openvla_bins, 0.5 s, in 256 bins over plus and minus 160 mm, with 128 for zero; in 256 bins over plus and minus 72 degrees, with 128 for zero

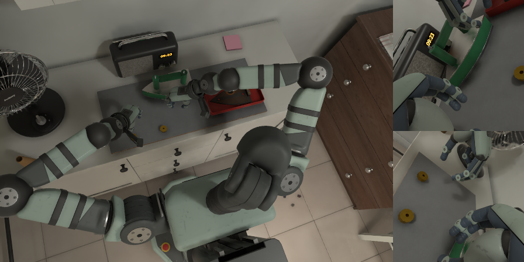R -66 -93 966, -8 31 95, -99 -16 -3, 26, tips 13 22 104, 20 60 105, 5 60 104, -8 34 55. L -220 -32 944, -9 32 94, -29 90 -33, 36, tips 13 -15 104, 20 -64 105, 5 -64 105, -8 -34 55. Base. Camera 1016, 10 -32 -94

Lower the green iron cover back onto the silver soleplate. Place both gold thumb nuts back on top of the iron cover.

85 179 158 132 115 88 114 128 128 128 128 128 128 128 128 128 128 128 128 112 157 155 128 128 128 119 128 128 128 128 128 128 128 128 128 128 128 128 128 128 128
